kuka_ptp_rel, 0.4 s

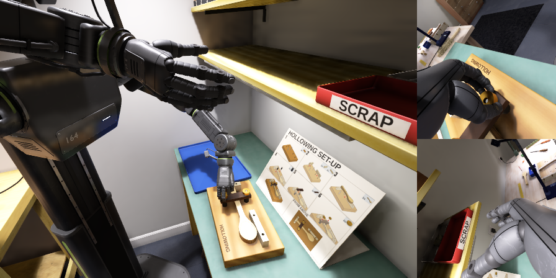R joints 143 40 -120 134 -134 69 22, 513 -82 646, 74 65 -16, 59 -75 -30, 81, tips 13 -10 103, 18 89 104, 3 90 105, -11 90 102, -24 88 86. L joints 25 52 -57 92 85 -45 -60, 411 208 100, 0 2 -100, -22 98 2, 19, tips 18 -25 104, 20 -55 104, 5 -58 105, -8 -34 51, -18 -34 46. Torso joints 920. Base. Camera 620 -371 703, -34 80 -49, 93 35 -8

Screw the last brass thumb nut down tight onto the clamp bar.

R: PTP_REL {A1 0.13, A2 0.39, A3 -0.08, A4 0.21, A5 -0.04, A6 -0.08, A7 -0.12}
L: PTP_REL {A1 8.26, A2 -5.38, A3 -5.81, A4 -8.37, A5 2.93, A6 -15.79, A7 -21.82}
L: GRIP(4.5)
L: SET_thumb({thumb_x -2.9, thumb_y 1.3, thumb_z -0.1})
L: SET_index({index_x -0.8, index_y 1.1, index_z 0.3})
L: SET_ring({ring_x 0.2, ring_y -0.9, ring_z -2.8})
L: SET_little({little_x -0.7, little_y 0.0, little_z -2.1})
